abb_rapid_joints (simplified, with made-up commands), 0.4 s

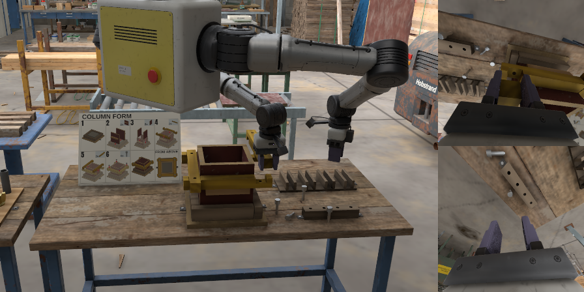R joints 88 60 -124 105 78 -56 -53, 450 -366 257, 1 0 -100, 98 21 1, 40. L joints 65 -16 -108 87 65 -81 -27, 283 -203 235, 4 3 -100, -69 73 0, 35. Torso joints 540. Camera -930 -882 826, 76 55 -36, 59 -81 2
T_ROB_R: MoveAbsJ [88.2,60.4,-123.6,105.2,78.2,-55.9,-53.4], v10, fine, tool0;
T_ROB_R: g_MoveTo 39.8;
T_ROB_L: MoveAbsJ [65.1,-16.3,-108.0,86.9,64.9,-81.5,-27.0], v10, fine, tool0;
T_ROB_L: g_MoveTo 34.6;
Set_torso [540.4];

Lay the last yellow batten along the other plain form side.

T_ROB_R: MoveAbsJ [88.2,60.4,-123.6,105.2,78.2,-55.9,-53.5], v10, fine, tool0;
T_ROB_L: MoveAbsJ [62.2,-16.8,-111.3,85.4,62.0,-79.5,-27.5], v100, fine, tool0;
T_ROB_L: g_MoveTo 0.2;
